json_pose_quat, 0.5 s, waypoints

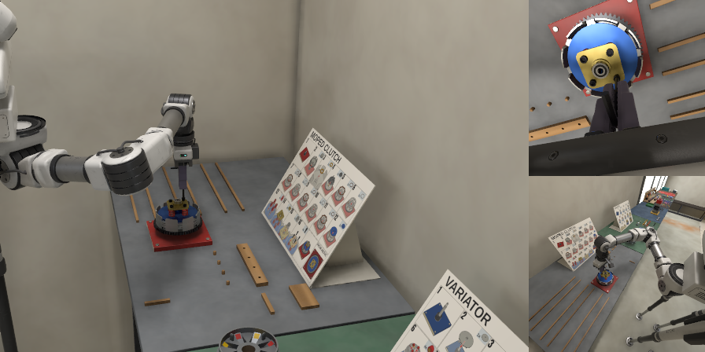R 644 45 149, 0 0 -100, 11 99 0, 5. Base. Camera 347 -1602 903, 28 87 -40, 95 -30 3
{"arm": {"position": [0.644, 0.045, 0.149], "rotation": [0.001, 0.055, 0.998, -0.001], "gripper": 0.005}, "base": [0.000, 0.000, 0.000]}

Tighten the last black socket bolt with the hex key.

{"arm": {"position": [0.644, 0.045, 0.147], "rotation": [-0.001, 0.461, 0.887, -0.002], "gripper": 0.000}, "base": [0.001, 0.000, 0.000]}
